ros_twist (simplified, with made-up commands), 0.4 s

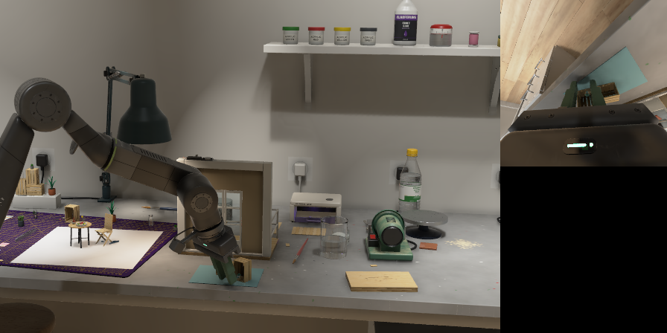R 416 -510 24, 35 -20 -92, 58 81 4, 24. Base. Camera -1122 -943 624, 95 23 -21, 24 -97 1

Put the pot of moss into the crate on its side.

twist: {linear: {x: -0.009, y: 0.003, z: 0.003}, angular: {x: -0.08, y: 0.05, z: 0.09}}
gripper: {position: 0.024}
cmd_vel: {linear: {x: 0.000, y: 0.000}, angular: {z: 0.000}}
